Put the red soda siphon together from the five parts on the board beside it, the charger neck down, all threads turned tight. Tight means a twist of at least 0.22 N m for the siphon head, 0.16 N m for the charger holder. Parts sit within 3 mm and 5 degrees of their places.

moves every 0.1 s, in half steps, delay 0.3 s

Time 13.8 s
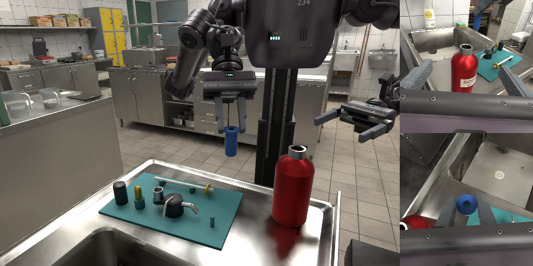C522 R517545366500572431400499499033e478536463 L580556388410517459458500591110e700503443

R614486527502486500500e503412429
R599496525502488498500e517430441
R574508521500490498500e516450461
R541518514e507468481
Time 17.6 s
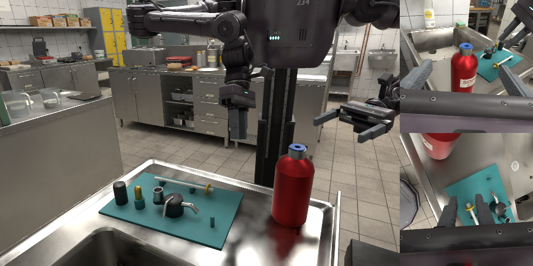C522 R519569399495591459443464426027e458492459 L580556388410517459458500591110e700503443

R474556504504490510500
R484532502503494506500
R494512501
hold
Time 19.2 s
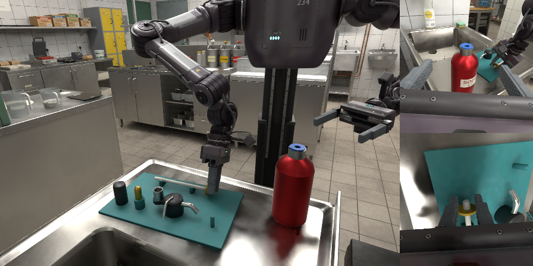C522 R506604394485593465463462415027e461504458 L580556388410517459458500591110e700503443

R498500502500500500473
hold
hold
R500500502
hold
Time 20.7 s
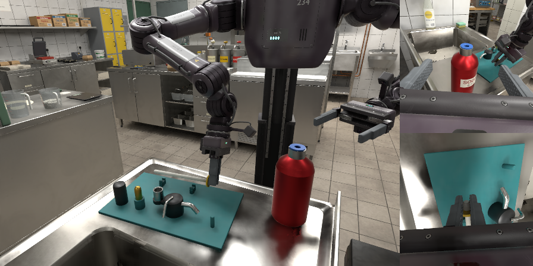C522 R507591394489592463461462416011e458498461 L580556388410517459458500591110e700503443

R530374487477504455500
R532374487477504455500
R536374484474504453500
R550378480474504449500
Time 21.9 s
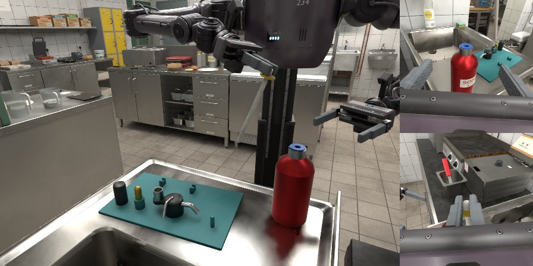C522 R541514379557520421420491440011e448492488 L580556388410517459458500591110e700503443

R533510491
R514512498
R505504503
hold
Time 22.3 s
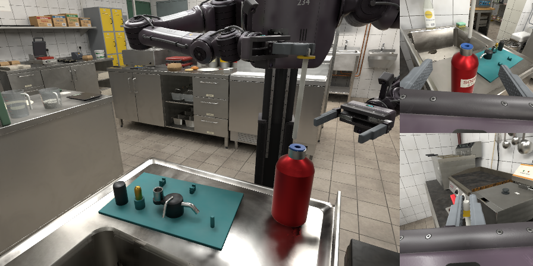C522 R554510374558500418418500442011e452500475 L580556388410517459458500591110e700503443

hold
hold
hold
R500500502
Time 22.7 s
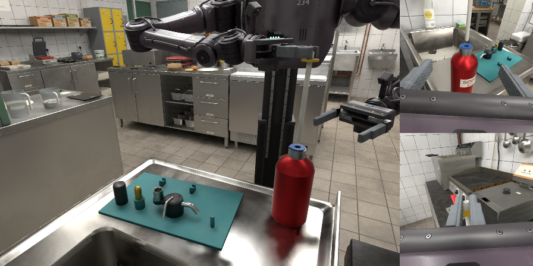C522 R554510374558501418418500442011e452501475 L580556388410517459458500591110e700503443

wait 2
R499510504500500498500
R499520504499500496500
R499530504
R499540504
R500560502
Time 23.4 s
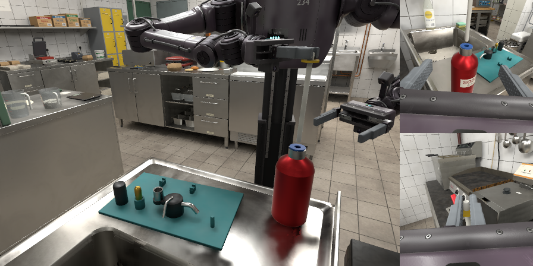C522 R554512374558500418418501442011e453502475 L580556388410517459458500591110e700503443

R500580502e512528488
R500592502
R498598502
R500596502
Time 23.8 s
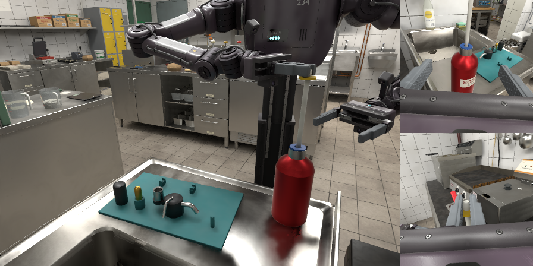C522 R554524374558500419419501442011e454507474 L580556388410517459458500591110e700503443

R500590502
R500572502
R499552504
R499532504
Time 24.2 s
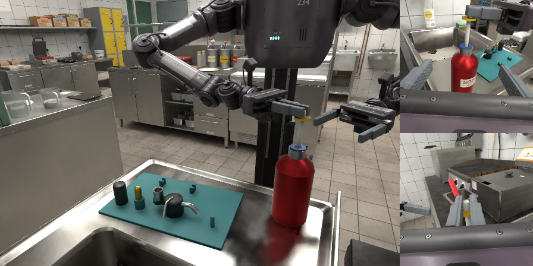C522 R554545374558499419419501442011e459517472 L580556388410517459458500591110e700503443

R500520502500500500516
R500510502
hold
hold
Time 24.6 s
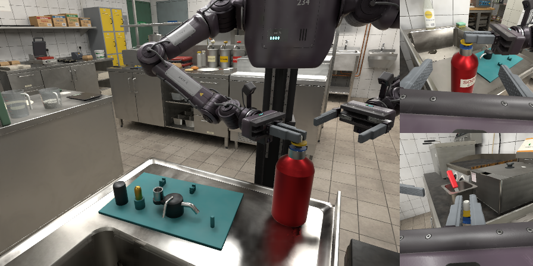C522 R554556374558500419419501442011e461521471 L580556388410517459458500591110e700503443

hold
hold
hold
hold
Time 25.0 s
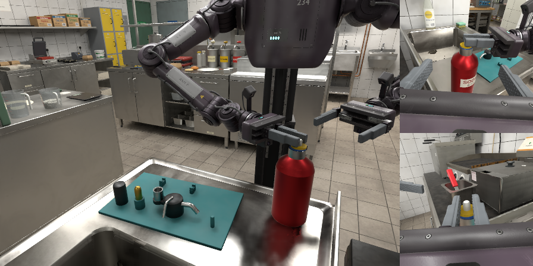C522 R554557374558500419419501442027e462521471 L580556388410517459458500591110e700503443

hold
hold
R498496502
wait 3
R492496511 L496508501
R484492525 L490522498
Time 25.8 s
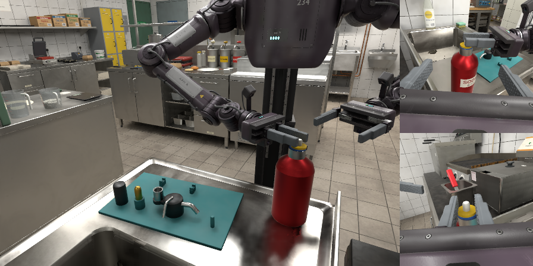C522 R554556374558500419419501442027e461521471 L580556388410517459458500591110e700503443

R468488543502502500500 L481542493
R450488554507502505500e463456548 L472558490
R423500540527504518500 L468568489e466568487
R401514515547506531505 L468570489498500498500
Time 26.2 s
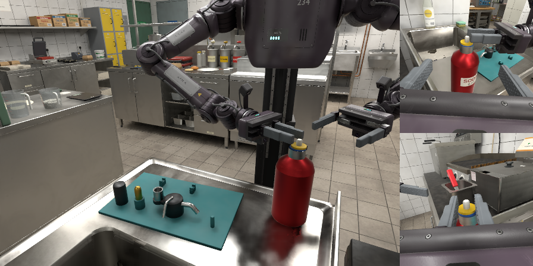C522 R550555379557500418418502443027e458518476 L578561387410517459458500591110e698509443

R395526500557508538500 L472564486
R397530492561510539519 L476560488
R401528489560510537500 L481546493
R399528489562510537500 L489530496
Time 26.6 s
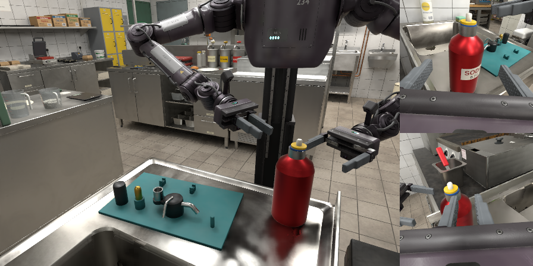C522 R531558384550536421415502447027e449500489 L571576384410517459458501591110e691523441

R396530492564510536524 L493518497
R392538495566510536500
R394550496566510536507e536474381
R409566498560508531500
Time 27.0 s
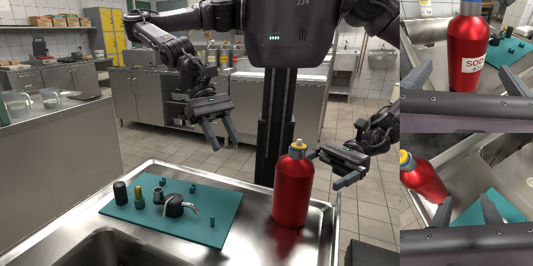C522 R508564382530578445411502455059e449492482 L567584382410517459458501591110e686529440

R425578498550508525500
R441580501539506518500
R458568501528502512500
R474548502517502507500
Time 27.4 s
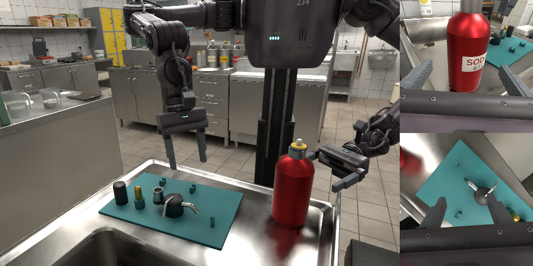C522 R487578381507598484408501462066e458490459 L567584382411517459458501591110e686529440

R486528502509502507500
R494512503
hold
R500500502
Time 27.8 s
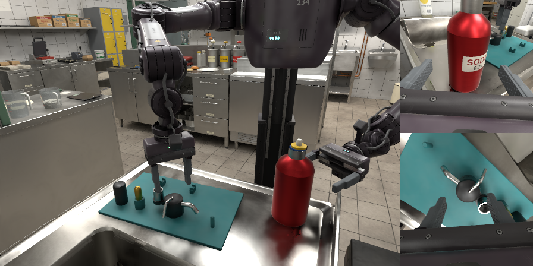C522 R480589381501600500407501464066e465493449 L567584382411517459458501591110e686529440

hold
hold
hold
L502500502
L502500500
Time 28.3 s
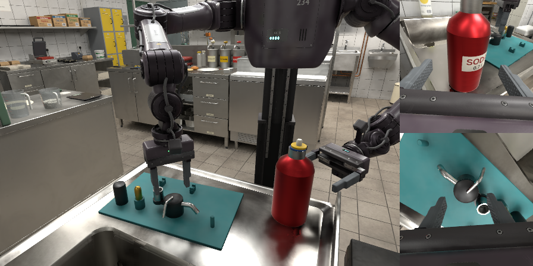C522 R480590381500600500407500464066e466493448 L567584382411517459458501591110e686529440

hold
L500498502
hold
hold
R502506502 L494500499
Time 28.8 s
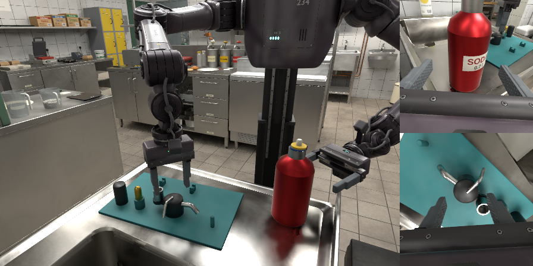C522 R480590381500600500407500464066e466493448 L568585382411517459458501591110e686529440

R502516500 L483502495
R502534500 L464504487
R502550500 L448508480502500500500
R500546502 L439510475
R500532502 L439508473
R501516504500500500500 L450508479
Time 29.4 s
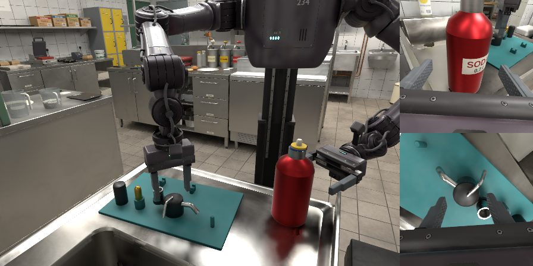C522 R480596380500600500407500464066e468497446 L562586379410517459458501591110e680534438

R501504504 L468504489
L485502496
L496500499
R502498502
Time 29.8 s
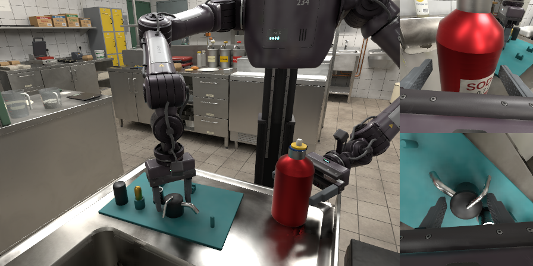C522 R480602380500600500407500464066e469499446 L550588374410517459458500591110e671540434

hold
hold
hold
hold
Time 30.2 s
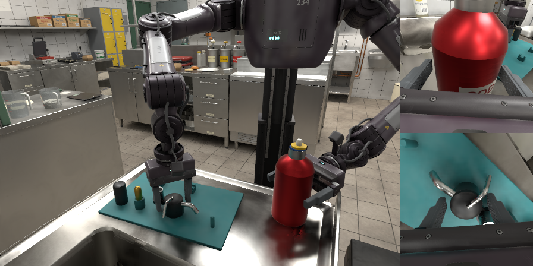C522 R480602380500600500407500464066e469499446 L548588373410517459458500591110e670540434

hold
R502498502
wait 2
R503500504500500500470 L500498502500500500460
L500498502500500500460
L500498502500500500460
R500498502
L500498502498500500461
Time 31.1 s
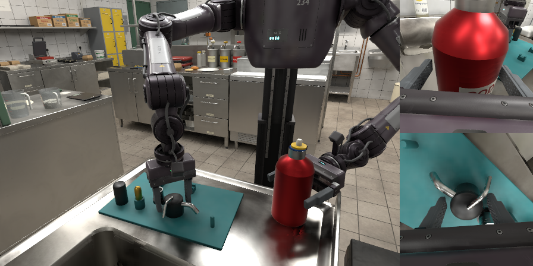C522 R481602380500600500407500464066e469499446 L548588373411517459458500591110e670540434

hold
hold
R500496502
R500486502
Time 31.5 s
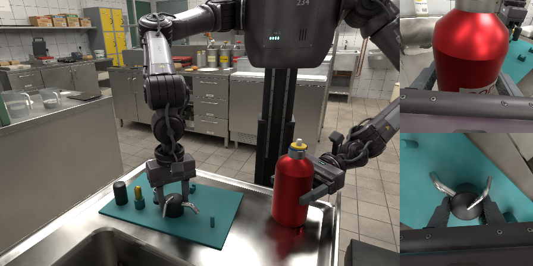C522 R480602380500600500407500464049e469499446 L548588373411517459458500591084e670540434

R500468502
R503440504
R501414504
R500394502500502500500e490436500
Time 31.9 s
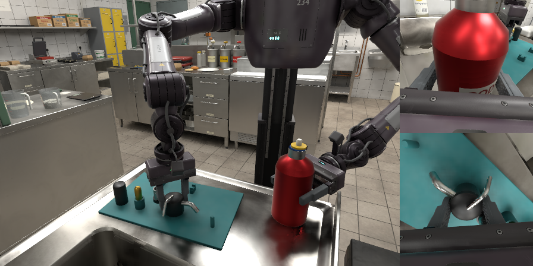C522 R481599380500600500407500463049e468498446 L548588373410517459458500591084e670540434

R500382502e496414499 Le494502499
R504378501502502500500e504402499
R513382504502502500500e514398500
R538392500500502500500e523416494
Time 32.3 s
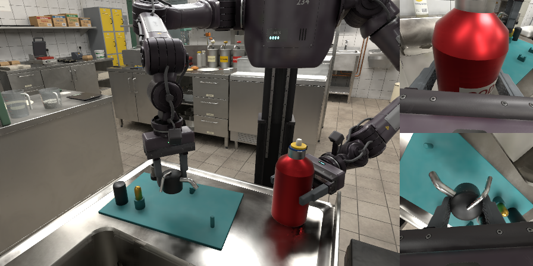C522 R481578380500600500407500464049e465484449 L548588373410517459458500591084e670540434

R566406498500504502500e534434485
R593436498e545446475 L500500502500500500500
R609462497500504500500e552458468
R617476496e555476461
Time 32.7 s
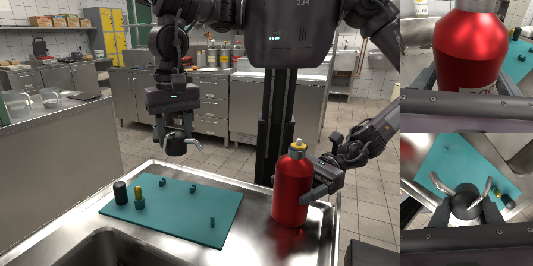C522 R489554379500600500406500466049e468465449 L548588373411517459458500591084e670541434

R619482496500502500500e562480458
R619484498500502500500e568480459
R619484496500504500500e571486461
R617484496500504498500e573494462
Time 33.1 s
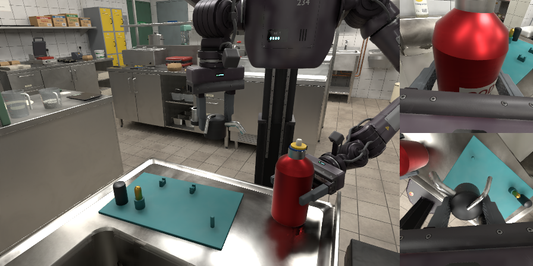C522 R514548378500600500405500469049e480458441 L548588373410517459458500591084e670541434

R615486496e582488467
R603494498500502500500e579492472
R587504499e567504475
R555518500
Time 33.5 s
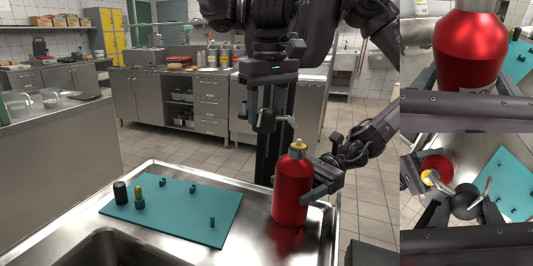C522 R540545376500600501404500471049e496454434 L548588373410517459458500591084e670541434

R524522500
hold
R498502502
hold
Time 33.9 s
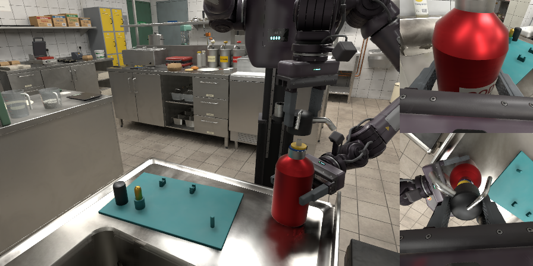C522 R553548375500600501404500471049e506456429 L548588373410517459458500591084e670541434

R499498504
hold
hold
R496508503
R494520503498500500500
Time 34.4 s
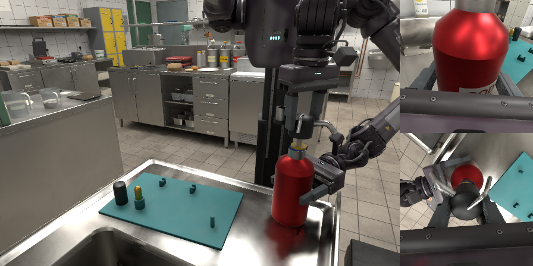C522 R554549375500600501404500471049e506456429 L548588373410517459458500591084e670541434

R496530503
R499536504
R498532502
R498524502500502500500
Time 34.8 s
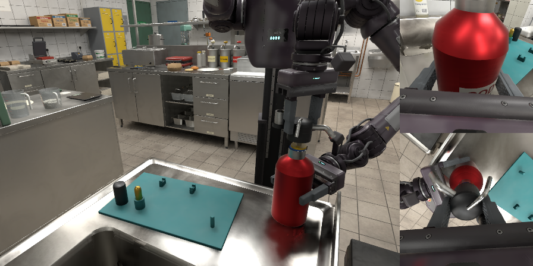C522 R553553375500600500404500471049e506458428 L548588373410517459458500591084e670541434

R498510502500514500500
R499504504500534500500
R499504504500566500500
R499504504500592500500
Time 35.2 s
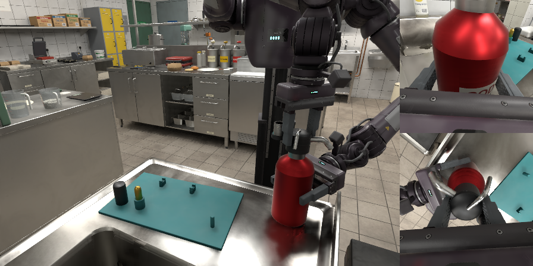C522 R553558375500600500403500476049e506462427 L548588373410517459458500591084e670541434

R499504504500606500500e497516496
R499504504500608500500e502508498
R499504504500608500500e502506498
R501504504500608500500e502506498
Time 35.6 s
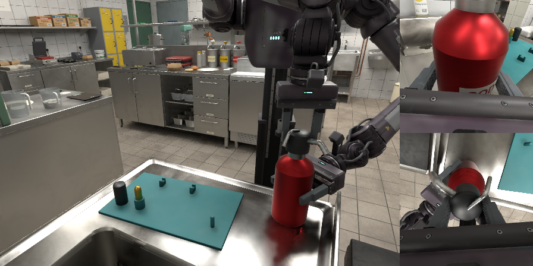C522 R553558375500600500407500538049e504465427 L548588373410517459458500591084e670541434

R501504504500608500500e504506497
R500504502498608500500e502502500
R500504502498608500500e502508498
R500504502498602500500e504500499
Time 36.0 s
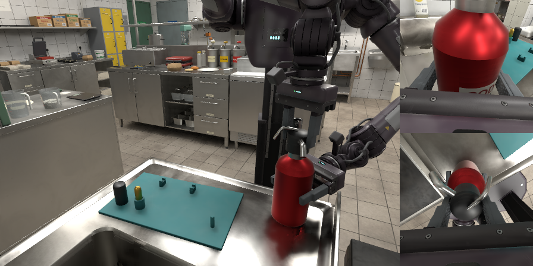C522 R553558375500600500464500593049e504466426 L548588373410517459458500591084e670540434

R500504502498574498500
R500504502498540500500
R500500502498516500500
R500494502
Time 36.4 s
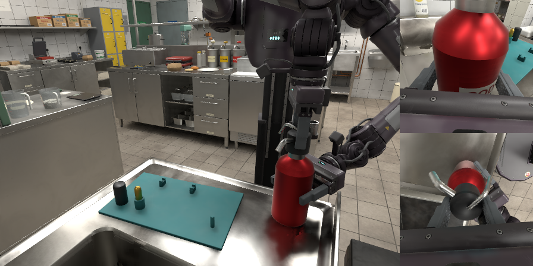C522 R553558376500600500533500595049e504466427 L548588373410517459458500591084e670541434

hold
hold
R499498504500500500500
hold
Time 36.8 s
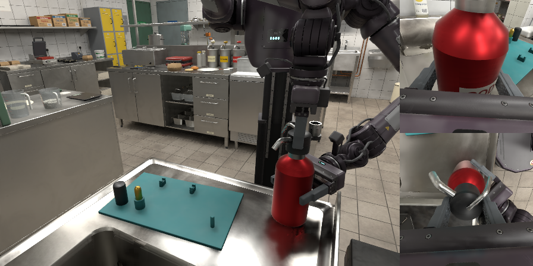C522 R553558375500600500539500592049e504466426 L548588373410517459458500591084e670541434

hold
hold
R499498504500500500513
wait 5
R498494502
R498478502e505478505
